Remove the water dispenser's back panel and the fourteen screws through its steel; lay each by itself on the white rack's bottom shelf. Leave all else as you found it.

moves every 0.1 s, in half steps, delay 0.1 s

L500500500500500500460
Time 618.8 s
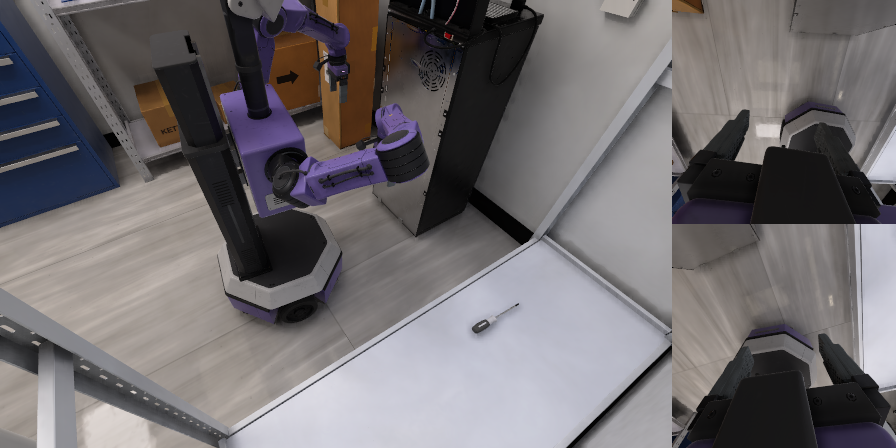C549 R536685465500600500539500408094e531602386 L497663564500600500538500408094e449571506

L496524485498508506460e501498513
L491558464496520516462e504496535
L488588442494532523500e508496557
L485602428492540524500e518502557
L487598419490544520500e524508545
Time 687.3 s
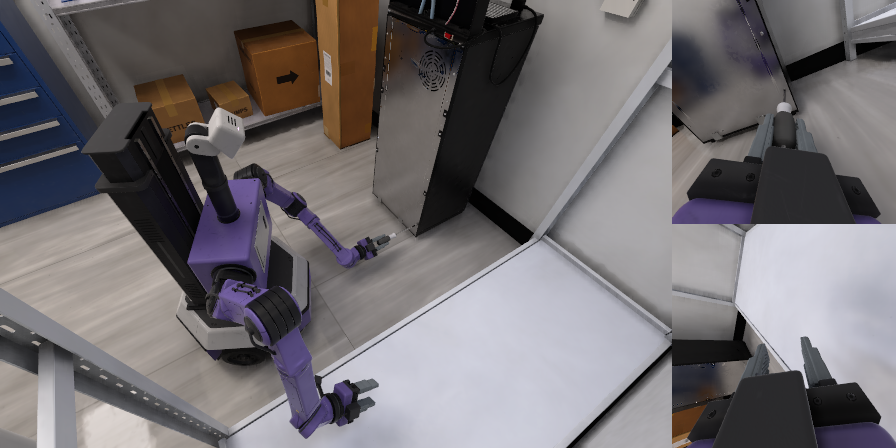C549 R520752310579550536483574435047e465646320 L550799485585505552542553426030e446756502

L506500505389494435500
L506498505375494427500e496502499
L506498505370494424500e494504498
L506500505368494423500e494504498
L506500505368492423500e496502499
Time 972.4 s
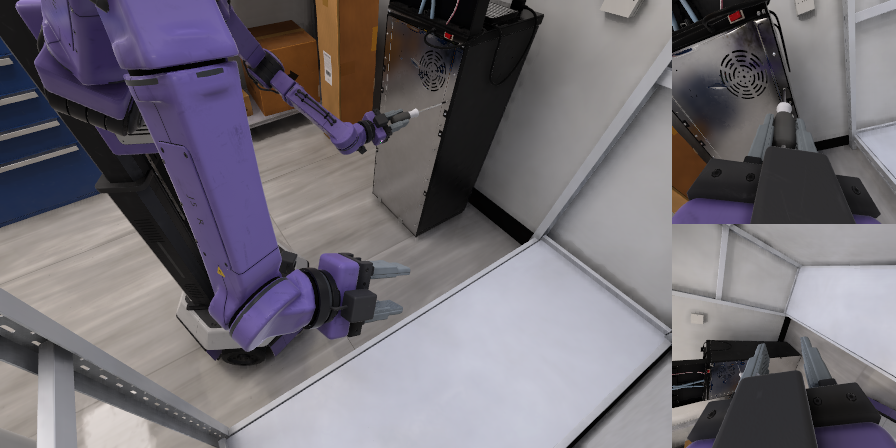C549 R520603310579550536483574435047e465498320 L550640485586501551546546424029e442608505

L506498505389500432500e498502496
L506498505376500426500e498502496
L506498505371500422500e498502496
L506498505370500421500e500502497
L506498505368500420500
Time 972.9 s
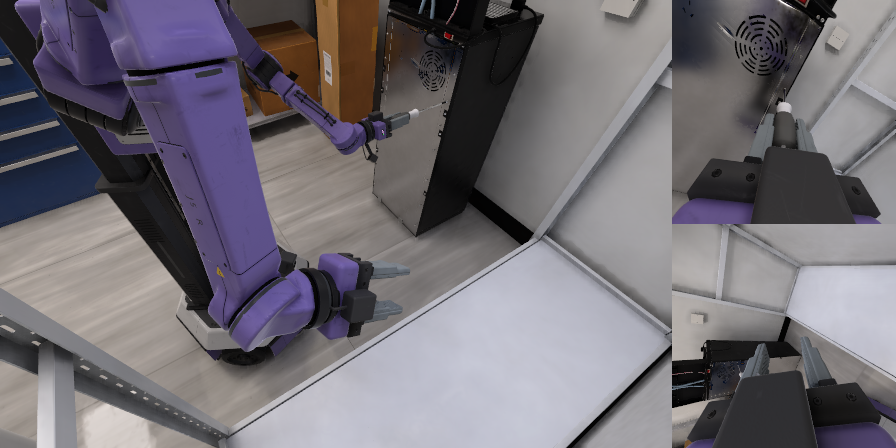C549 R520603310579550536483574435047e465498320 L550640485586501551548463420029e441609504

L506498505368500420500e500500500
L506498505368500420500
L506498505368500420500e498500499
L506498505367500421500e498500499
L506498505367500421500e497502498
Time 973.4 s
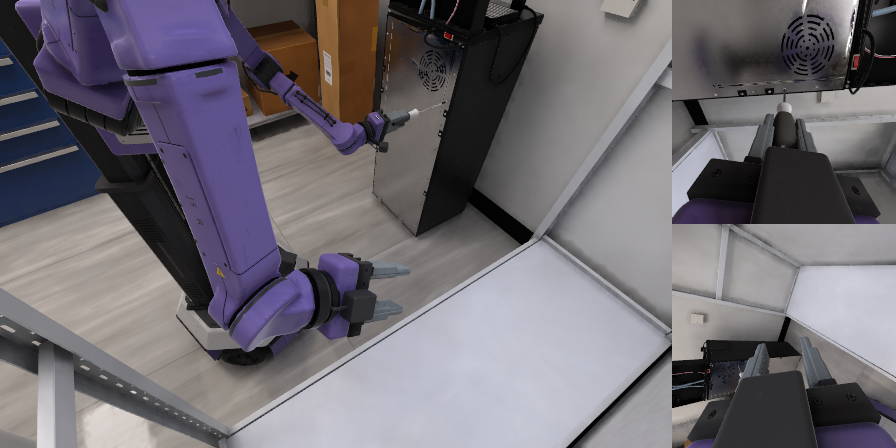C549 R520603310579550536483574435047e465498320 L550640485586500551508401487029e441609504

L506498505368500423500e498500499
L506498505370500421500e500500497
L506500505370500421500e501500498
L506500505368500420500e501500498
L506498505367500421500
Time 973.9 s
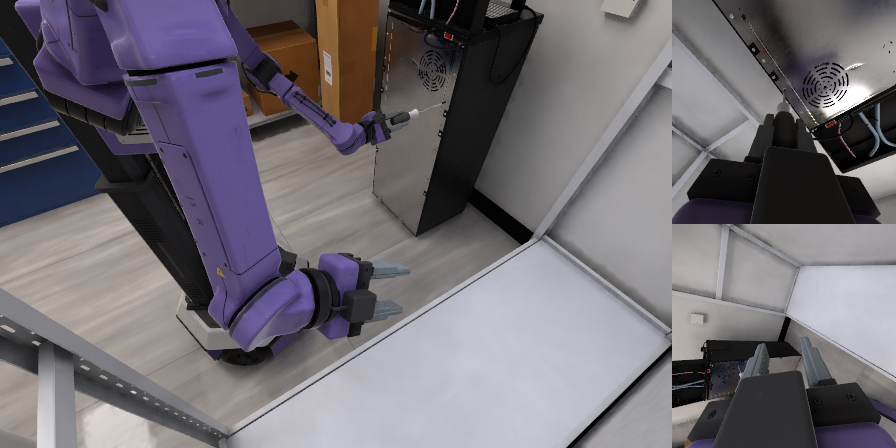C549 R520603310579550536483574435047e465498320 L550640485586500551461435565029e440609503

L506498505367502421500e500500500
L506498505367502421500e511490508
L506500505367502421500
L506498505367500421500
L506498505368502423500
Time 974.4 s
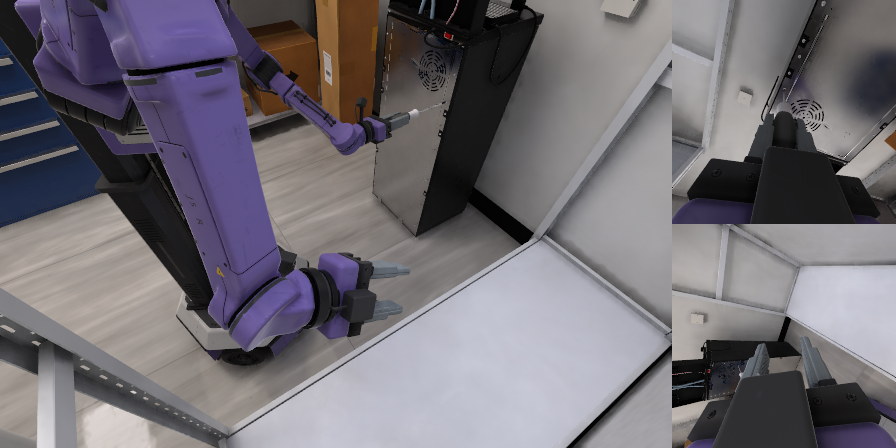C549 R520603310579550536483574435047e465498320 L550640485586500551452533581029e441609504

L506498505368502423500e502500501
L505498504376502426500e498502499
L502498501414500448500
L498498499460500476500
L497498498503500500500
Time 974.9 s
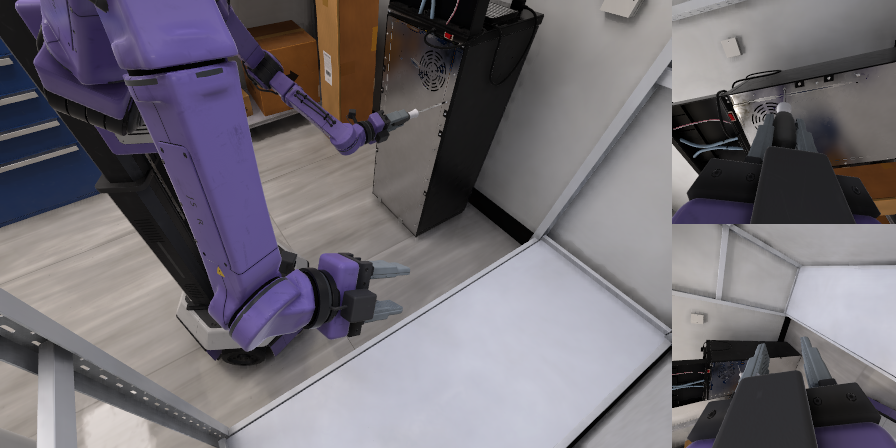C549 R520603310579550536483574435047e465498320 L550640485586500551482594530029e441609504

L498498499530500517500
L498498499561500534500
L500498500587500550500e500500500
L500500500607500560500
L500500500615500566500
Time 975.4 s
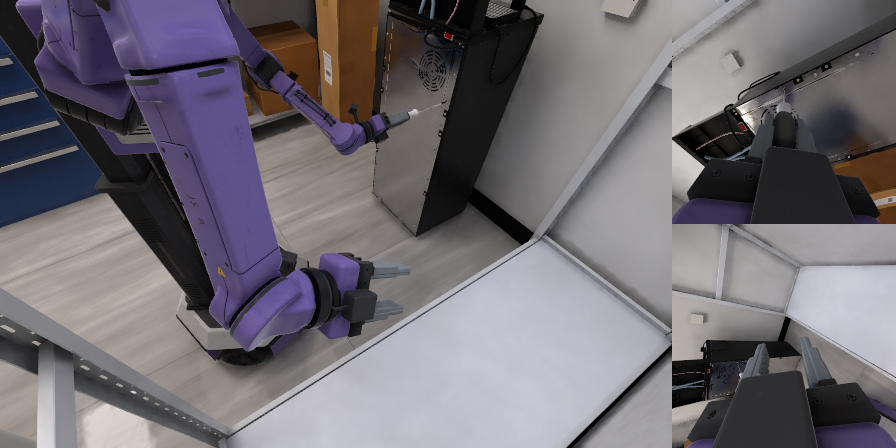C549 R520603310579550536483574435047e465498320 L550640485586500551466575557029e442608505

L500498500620500569500e499500502
L500498500620500569500
L500498500620500569500
L500500500620500569500e500498503
L500498500620500569500
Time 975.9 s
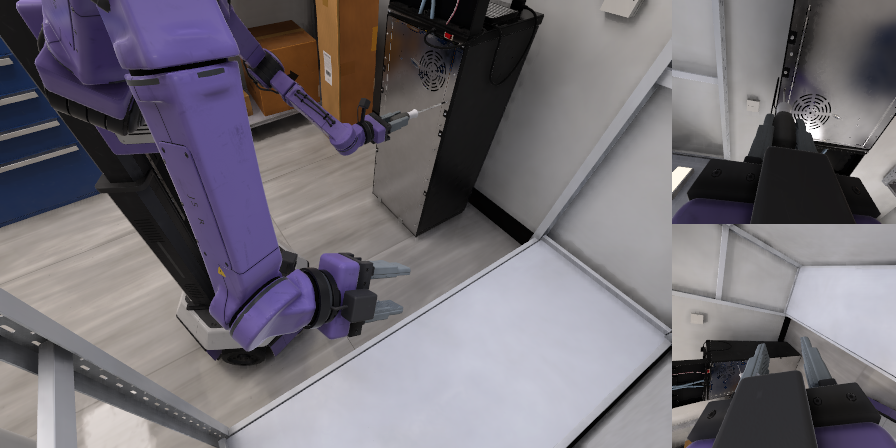C549 R520603310579550536483574435047e465498320 L550640484586500551449490586029e442608505

L500500500622500570500e499500502
L500500500622500570500
L500500500622500570500e499500502
L500498500620500569500
L500498500620500569500
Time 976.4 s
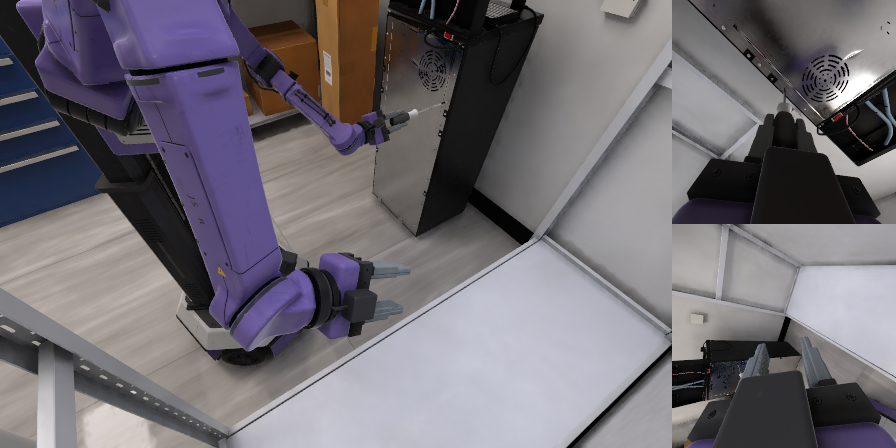C549 R520603310579550536483574435047e465498320 L550640484586500551475413542029e442608505

L500498500620500569500e502498501
L499498502622500570500
L499498502622500570500e500498500
L500498500620500569500
L500500500620500569500e503498500
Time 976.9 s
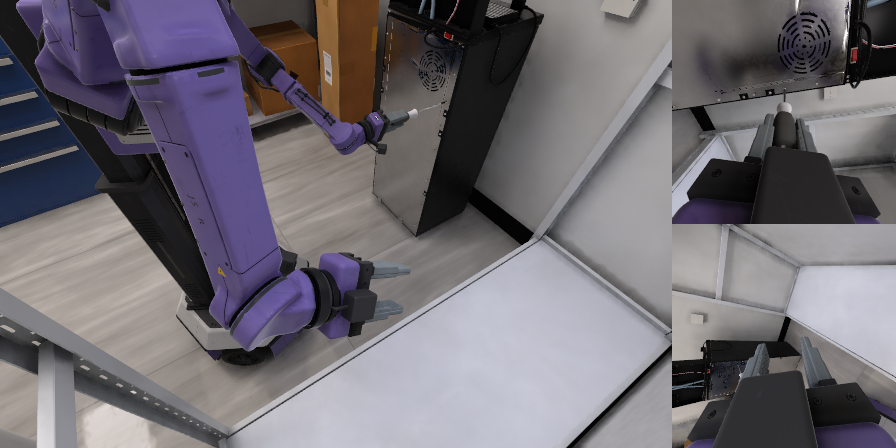C549 R520603310579550536483574435047e465498320 L550640484586501551522410463029e443607506

L502500501620500569500
L500500500622500570500e502500501
L502498501622500570500
L500498500622500570500e502498501
L502498501617500567500
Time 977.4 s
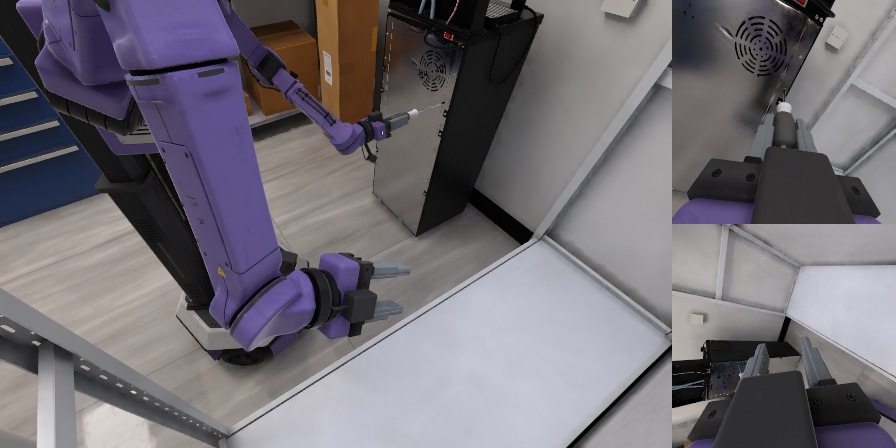C549 R520603310579550536483574435047e465498320 L550640484586501551551483415029e443607506

L503498502596500555500
L506498505571500539500
L505498504541500522500e501500498
hold
hold
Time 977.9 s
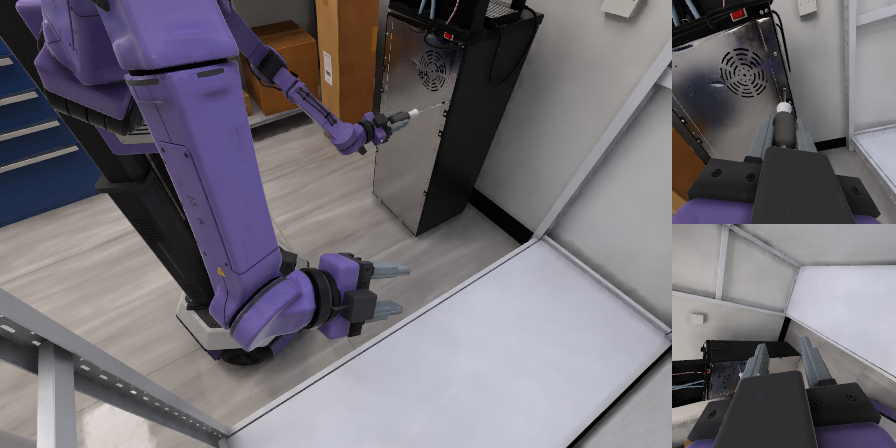C549 R520603310579550536483574435047e465498320 L550640485586501552546545423029e445606506

hold
hold
hold
L505498504461500475500
L506498505422500451500e498500499
L506498505389500432500e498502499
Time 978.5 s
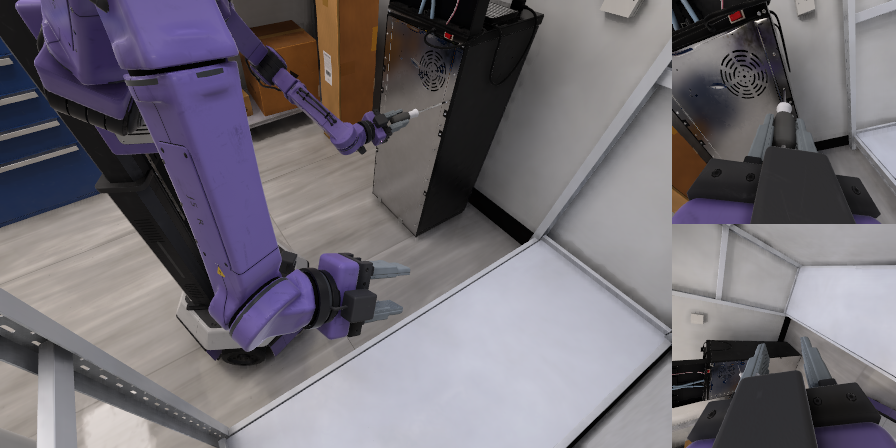C549 R520603310579550536483574435047e465498320 L550640485586501552546543422029e444606506

L506498505374500424500e497502498
L506498505370500421500e497502498
L506498505370500421500e497502498
L506498505370500421500e497502498
L506498505368500420500e498502499
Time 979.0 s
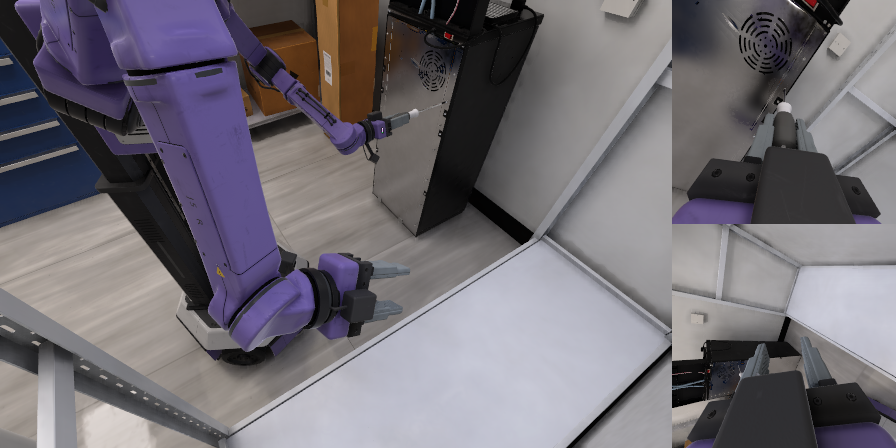C549 R520603310579550536483574435047e465498320 L550640485586501551546453424029e443607506

L506498505368500420500e498502499
L506498505368500420500e498502499
L506498505368500420500e498500499
L506498505367500421500e500500497
L506498505367500421500e498500496
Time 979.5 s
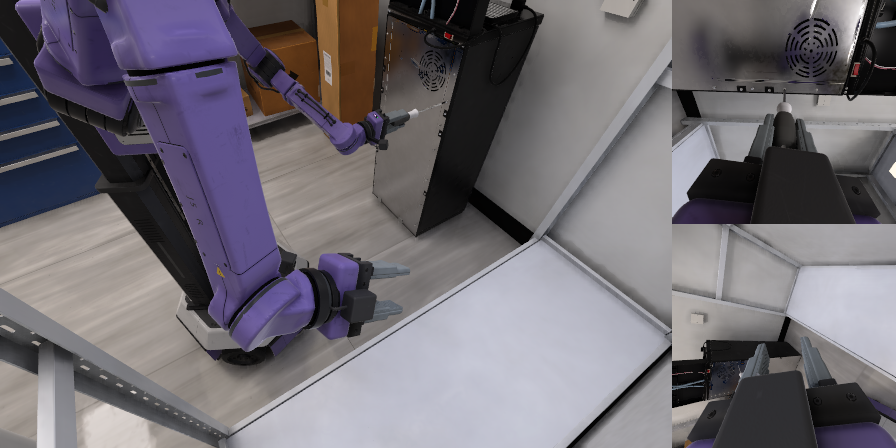C549 R520603310579550536483574435047e465498320 L550640485586500551503400495029e443608505

L506498505368500423500e498502496
L506500505368500423500e500502497
L506500505368500423500e500502497
L506500505367500421500e500502497
L506498505367500421500e500502497
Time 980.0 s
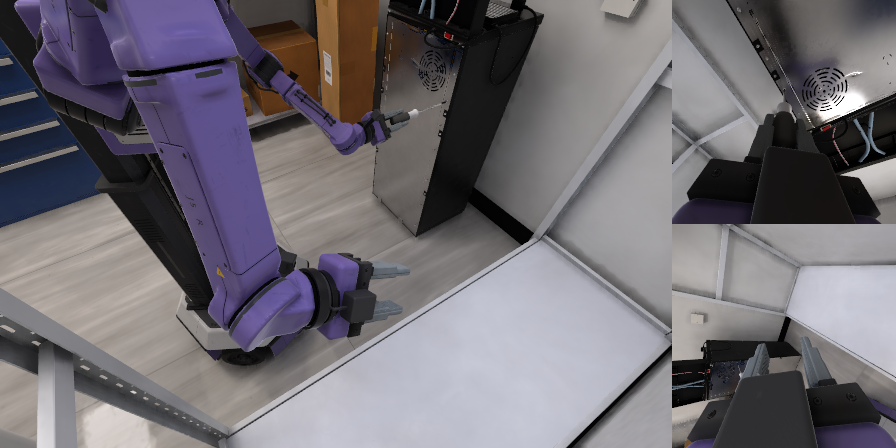C549 R520603310579550536483574435047e465498320 L550640485586500551458444571029e442608505

L506498505367500421500e500502497
L506498505367500421500e501500498
L506498505367500421500e501500498
L506500505367500421500e501500498
L506500505368500423500e501500498
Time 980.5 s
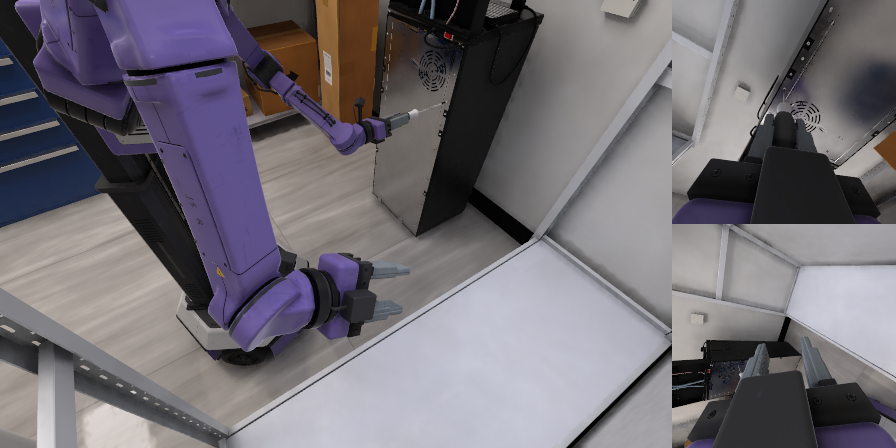C549 R520603310579550536483574435047e465498320 L550640485586500551454542578029e441609504

L505500504376500426500e498500499
L502498501416500449500
L498498499460500476500
L497498498503500500500
L498498499528500515500
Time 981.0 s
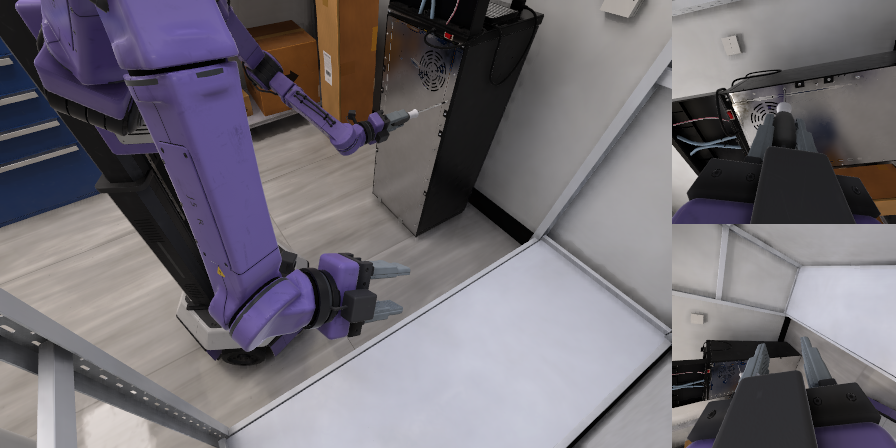C549 R520603310579550536483574435047e465498320 L550640485586500552483594528029e441609504

L498498499560500533500e499500502
L500498500587500550500
L498500499608500563500e499500502
L500500500617500567500
L500500500620500569500e499500502
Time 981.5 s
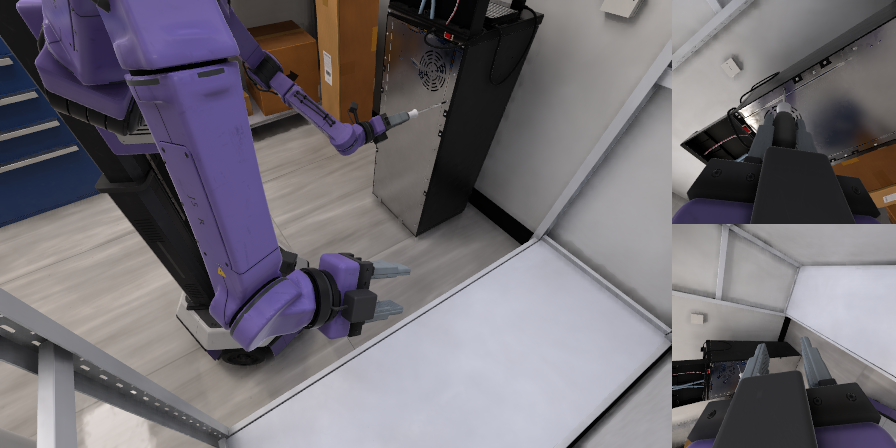C549 R520603310579550536483574435047e465498320 L549640484586500552463569562029e441609504

L502498501620500569500
L500498500620500569500e499500502
L500498500620500569500
L500498500620500569500e499498502
L500500500622500570500
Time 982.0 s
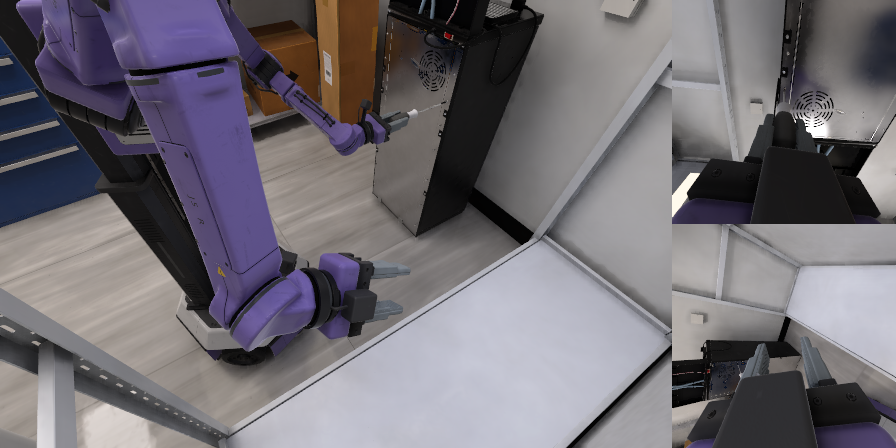C549 R520603310579550536483574435047e465498320 L549640484586500551450481584029e441609505

L500500500622500570500e499498502
L500500500622500570500
L500498500620500569500e499498502
L502498501620500569500
L500498500620500569500e500498503
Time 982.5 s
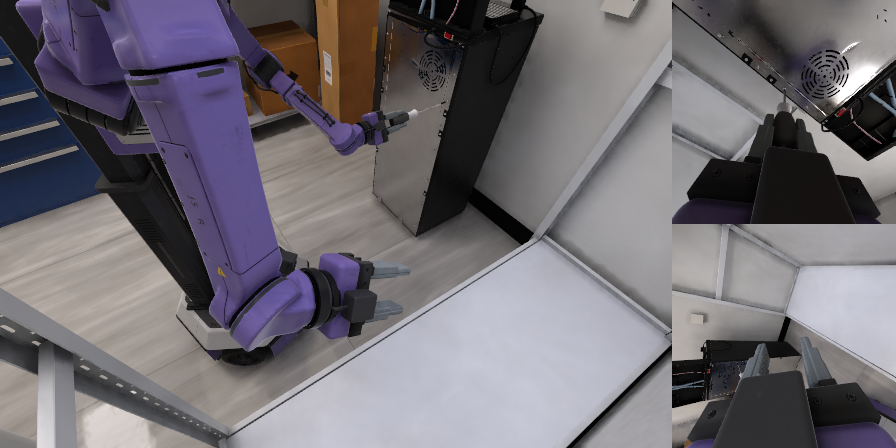C549 R520603310579550536483574435047e465498320 L549640484586500551479409535029e442608505

L500498500620500569500
L499498502622500570500e500500503
L499500502622500570500
L499500502622500570500e502500501
L500500500620500569500
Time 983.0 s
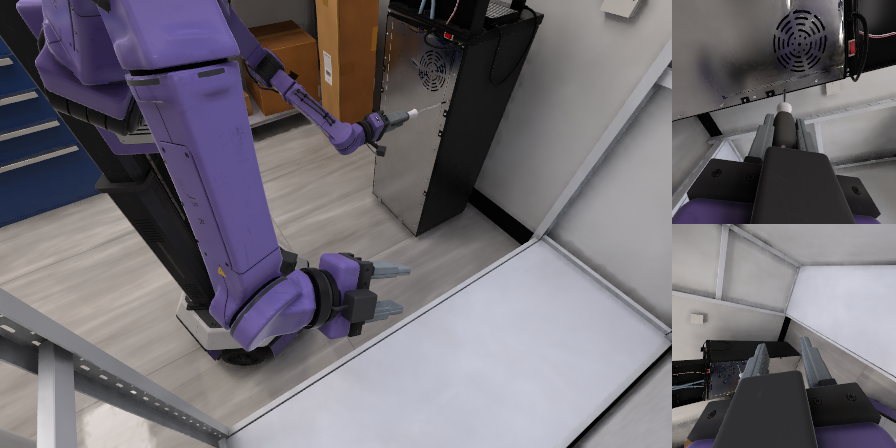C549 R520603310579550536483574435047e465498320 L549640484586500551527414456029e442608506

L500498500620500569500e503498500
L502498501620500569500
L502498501622500570500e502498501
L502498501617500567500
L503498502596500555500
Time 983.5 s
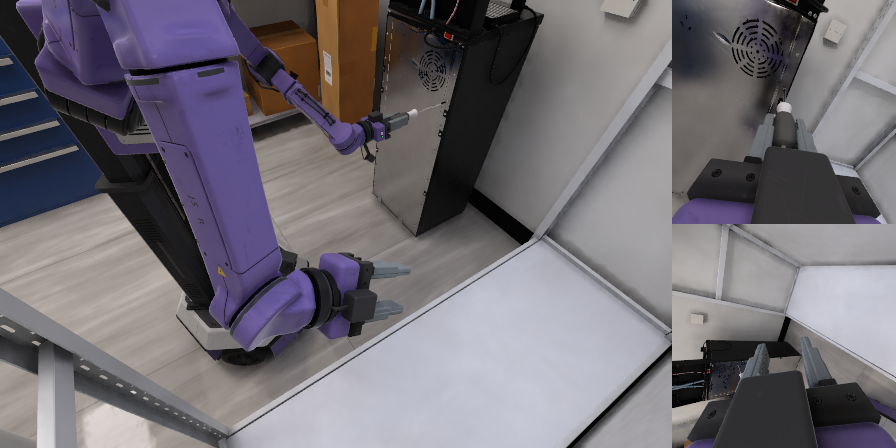C549 R520603310579550536483574435047e465498320 L549640484586501551551493414029e443607506

L505498504571500539500
L505498504541500522500
hold
hold
hold
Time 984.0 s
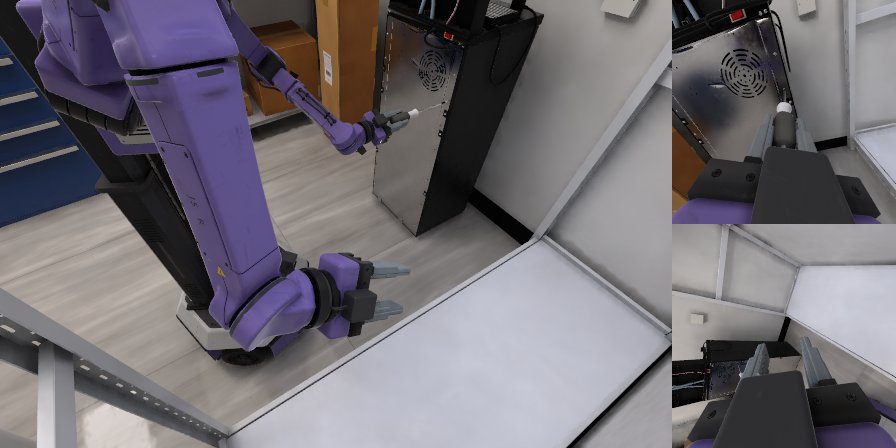C549 R520603310579550536483574435047e465498320 L550640485586501552546545423029e444607506

hold
hold
L505498504461500475500e496502495
L506498505422500451500
L506498505389500432500e495504496
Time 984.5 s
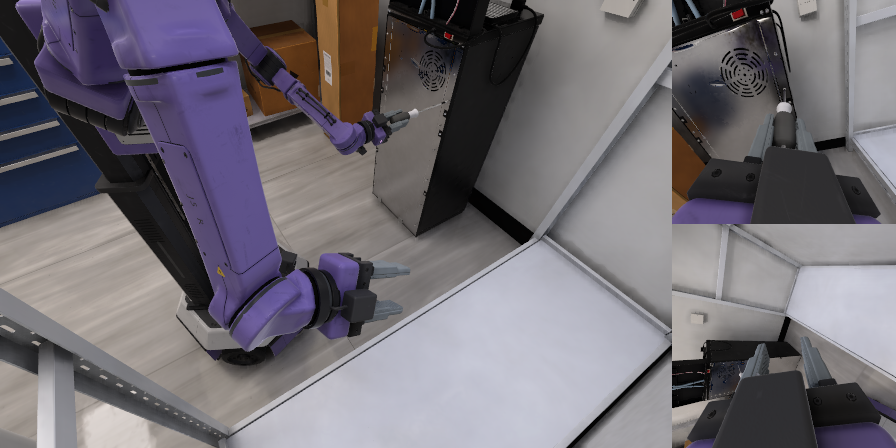C549 R520603310579550536483574435047e465498320 L550640485586501552548537420029e444607506

L506498505376500426500e497504498
L506498505371500422500e495504496
L506498505370500421500e497502498
L506498505368500420500e498502499
L506498505368500420500e498502499
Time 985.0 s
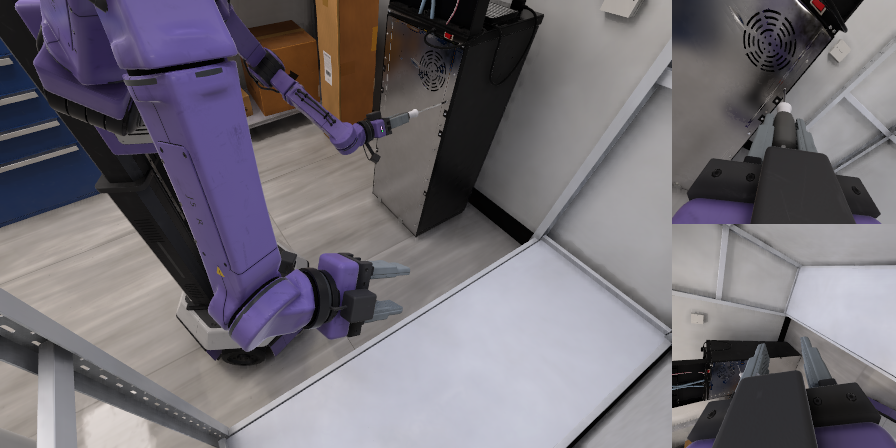C549 R520603310579550536483574435047e465498320 L550640484586501551543445429029e443608505

L506498505368500420500e500502497
L506498505368500420500e500500497
L506498505368500420500e500500497
L506498505370500421500e500500497
L506498505368500423500e500502497
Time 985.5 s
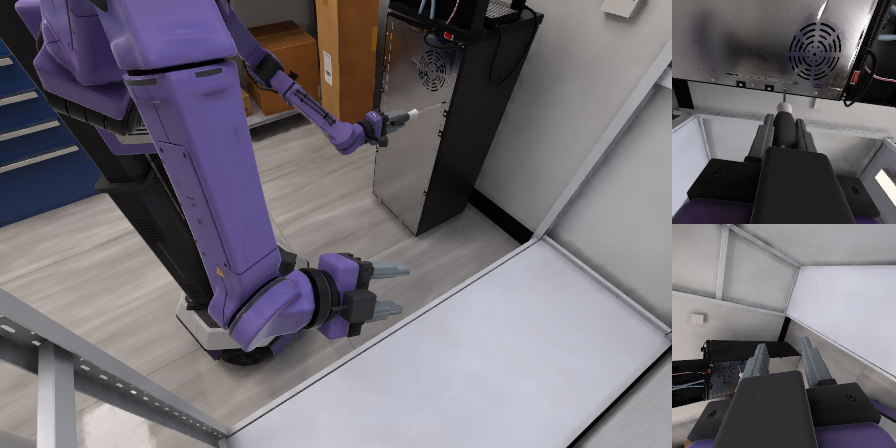C549 R520603310579550536483574435047e465498320 L550640484586500551498400504029e442608505

L506498505367500421500e500502497
L506500505367500421500e500502497
L506500505367500421500e501500496
L506500505368500423500e501500498
L506498505368500423500e501500498
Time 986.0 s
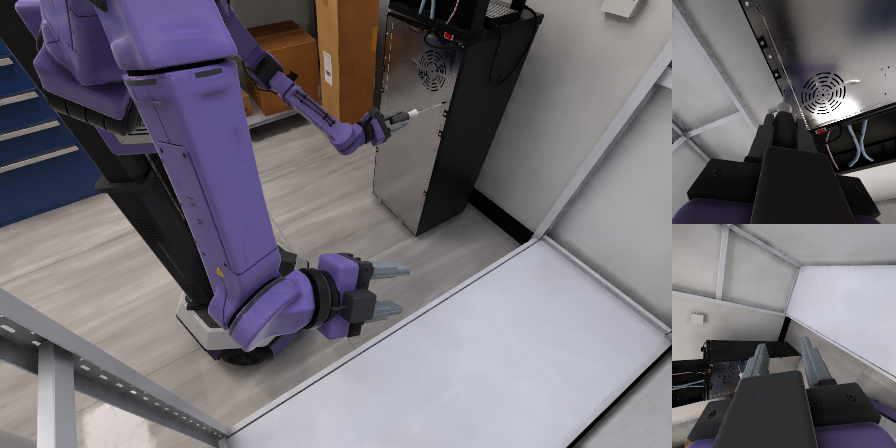C549 R520603310579550536483574435047e465498320 L550640484586500551455453576029e441609505

L506500505367500421500e501502498
L506500505367500421500e501502498
L506500505367500421500e501500498
L506498505367500421500e501500498
L506498505367500421500e501500498
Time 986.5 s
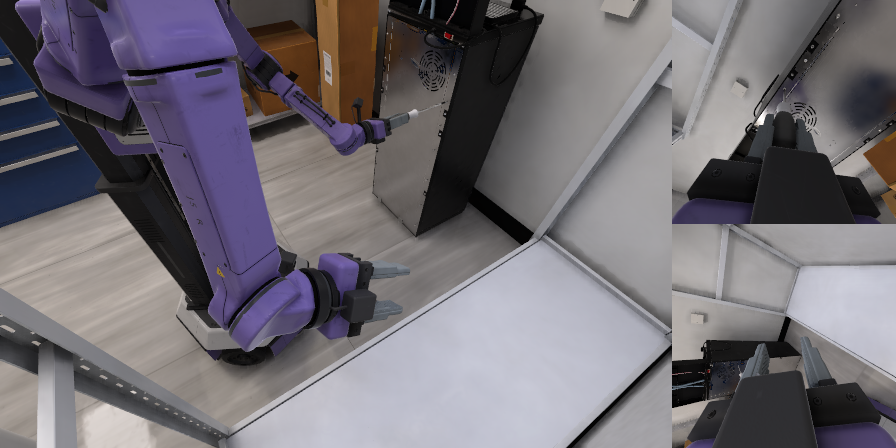C549 R520603310579550536483574435047e465498320 L550640484586500551456551574029e441609504

L505498504376500426500e498500499
L502500501416500449500
L498500499463500476500
L497498498503500500500
L498498499528500515500
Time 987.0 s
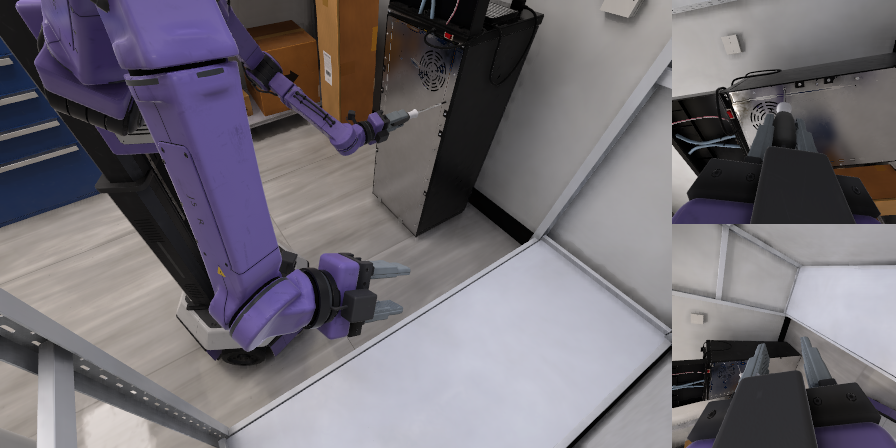C549 R520603310579550536483574435047e465498320 L549640484586500552483594529029e441609504

L498498499560500533500e498500503
L498498499587502550500
L500500500609502561500e499500502
L500500500617500567500
L500500500620500569500
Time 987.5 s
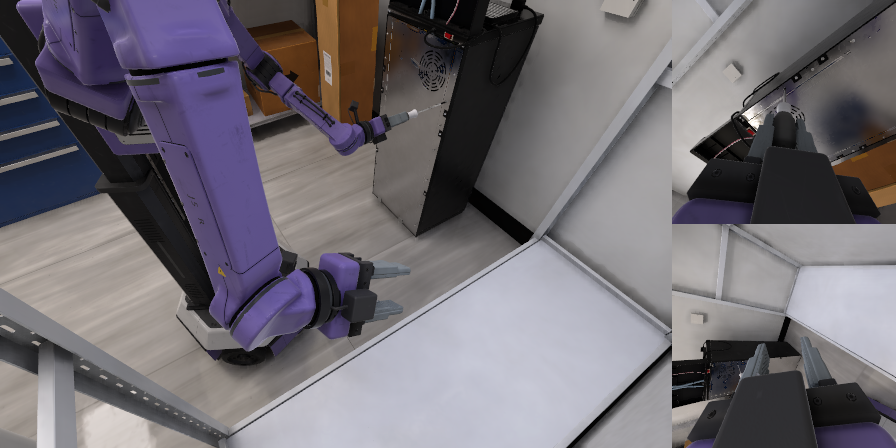C549 R520603310579550536483574435047e465498320 L549640484586500551460562568029e441609504

L500498500620500569500e499498502
L500498500620500569500
L500498500620500569500e497500500
L500500500620500569500
L500500500622500570500e499500502
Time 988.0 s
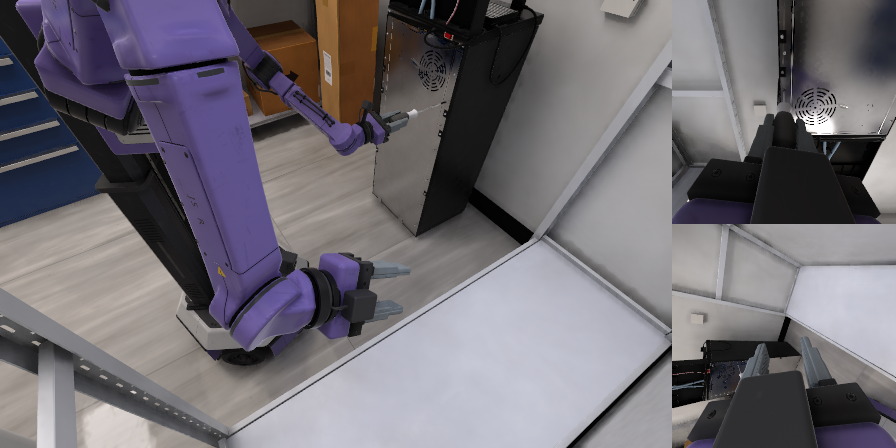C549 R520603310579550536483574435047e465498320 L549640484586500551451472582029e441609504

L500500500622500570500
L500498500622500570500
L502498501620500569500e500498503
L502498501620500569500
L502498501620500569500e499500502
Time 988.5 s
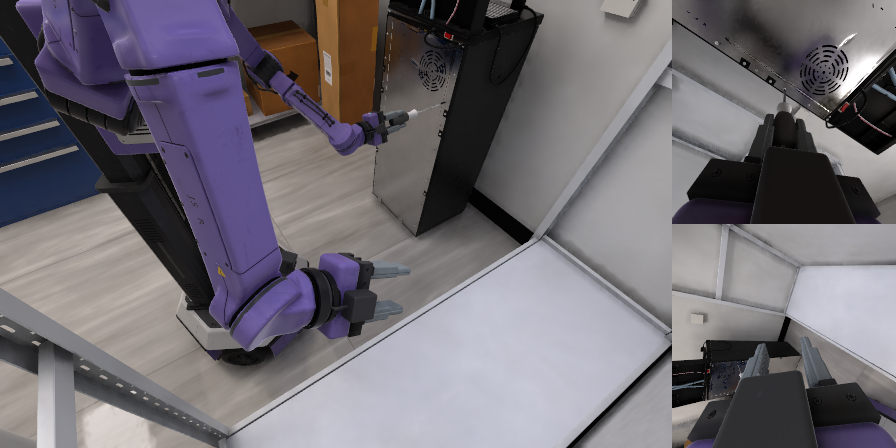C549 R520603310579550536483574435047e465498320 L549640484586500551484405527029e441608505

L500498500620500569500
L500498500620500569500e500500500
L500498500622500570500
L500498500622500570500
L500498500622500570500e502498501
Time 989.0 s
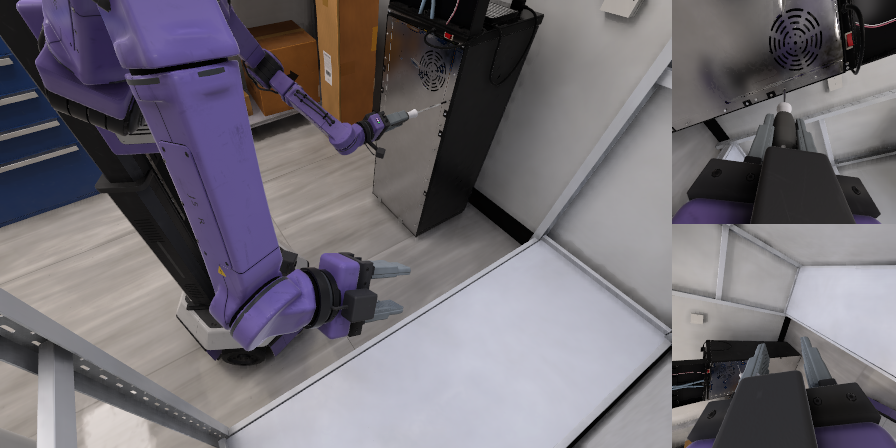C549 R520603310579550536483574435047e465498320 L549640484586501551531420449029e441608505

L499498502620500569500
L499500502621500568500e500500500
L500500500621500568500
L502498501617500567500e501500498
L503498502596500555500
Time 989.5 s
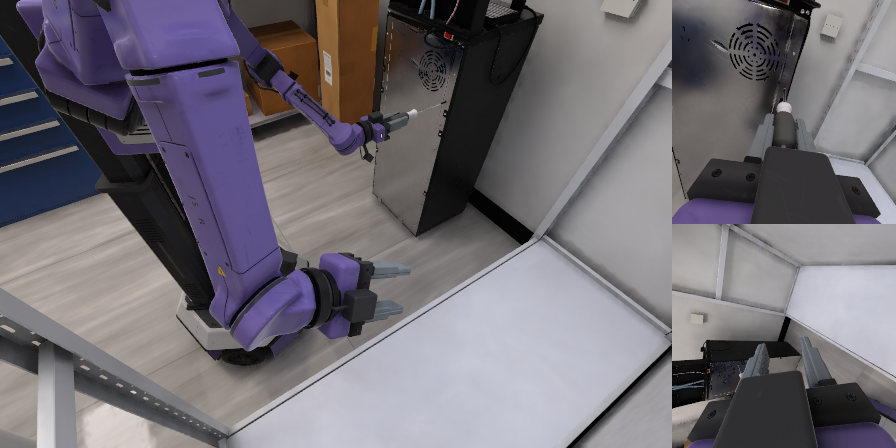C549 R520603310579550536483574435047e465498320 L549640484586500551551502414029e442608506

L506498505570500540500
L506498505541500522500
hold
hold
hold
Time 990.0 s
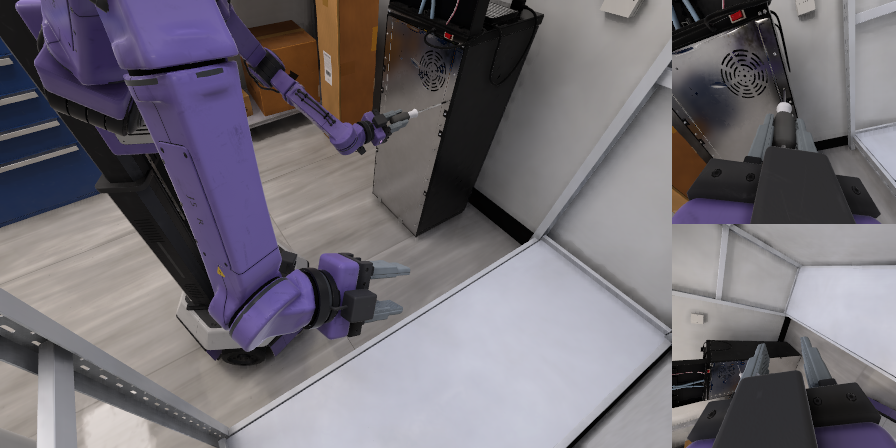C549 R520603310579550536483574435047e465498320 L550640484586501552546545423029e443608505

hold
hold
L505498504461500475500
L506498505422500451500e500500497
L506498505389500432500e497502498
L506498505376500426500e497502498
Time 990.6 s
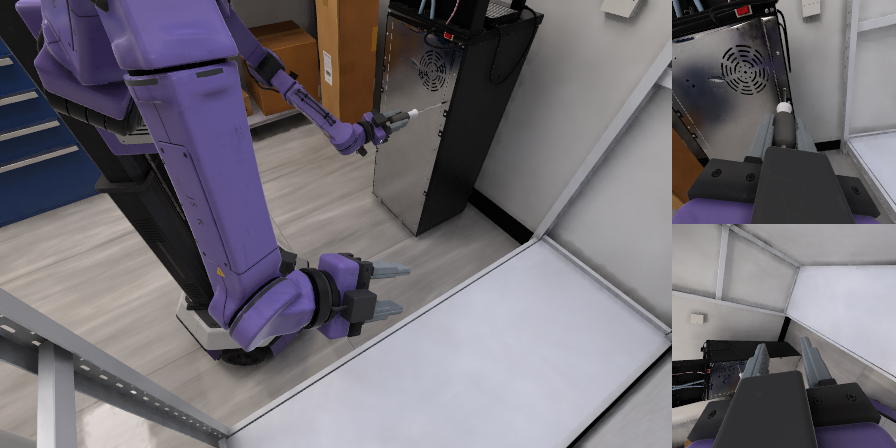C549 R520603310579550536483574435047e465498320 L550640484586501552549530418029e443608505

L506498505371500422500e498502499
L506498505370500421500e498502499
L506498505368500420500e498502499
L506498505368500420500e498500499
L506498505368500420500e500500497
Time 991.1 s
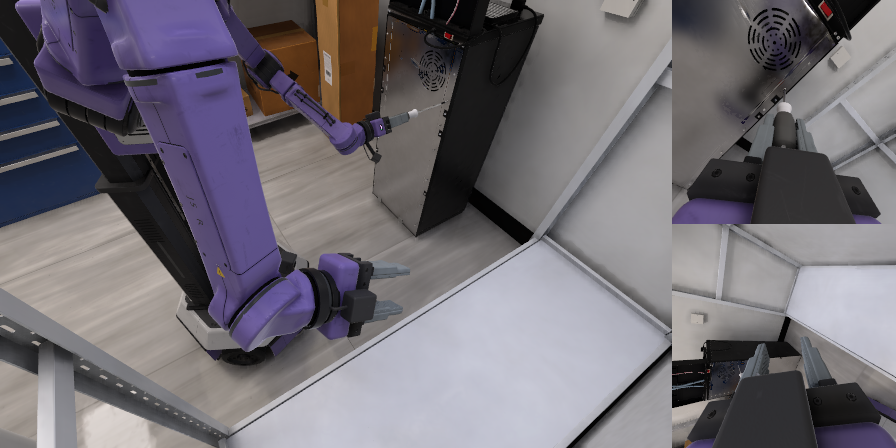C549 R520603310579550536483574435047e465498320 L550640484586501551540436434029e442608505

L506498505368500420500e500500497
L506498505368500420500e500500497
L506498505370500421500e501500498
L506498505368500423500e501500498
L506498505368500423500
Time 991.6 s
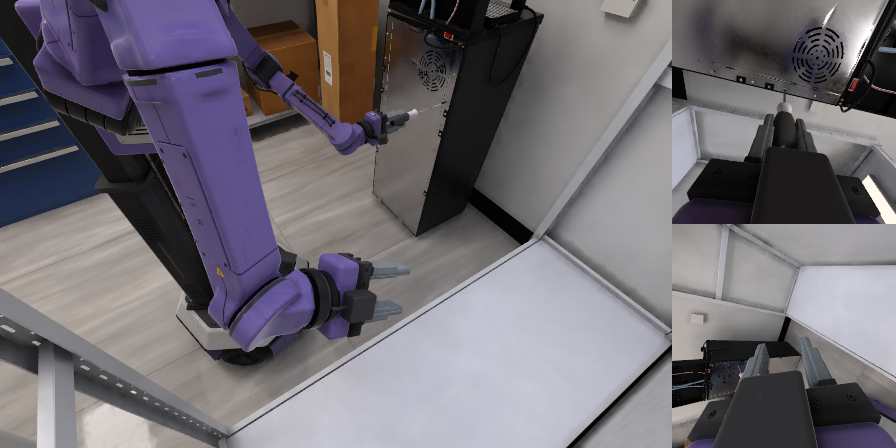C549 R520603310579550536483574435047e465498320 L550640484586500551493401513029e441609504

L506498505367500421500e500500500
L506500505367500421500e500502497
L506500505367500421500e500502497
L506500505367500421500e500500497
L506500505368500423500
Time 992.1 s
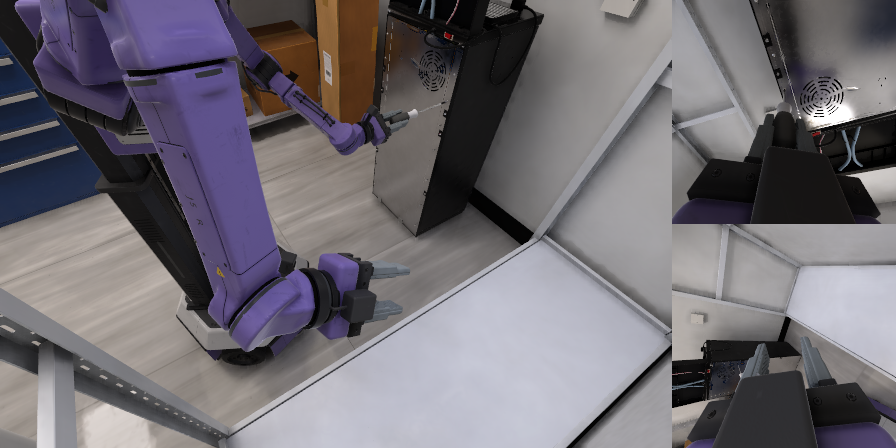C549 R520603310579550536483574435047e465498320 L549640484586500551453462579029e441609504

L506500505368502423500e500500500
L506500505368502423500
L506500505367502421500
L506498505367502421500e500500500
L506498505376502426500e498502499
